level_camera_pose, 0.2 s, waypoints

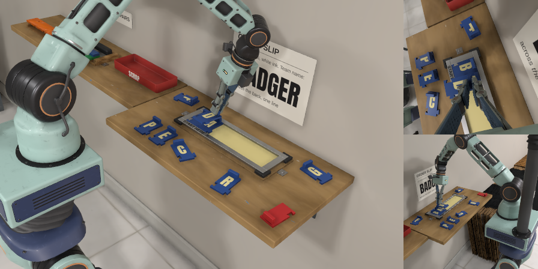R 88 676 1144, -28 94 18, 75 9 66, 9. Base. Camera 752, 3 56 83, 100 -6 0
R522669536472594518575509566009 B500500500

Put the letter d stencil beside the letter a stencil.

R531671530471594516572511568000
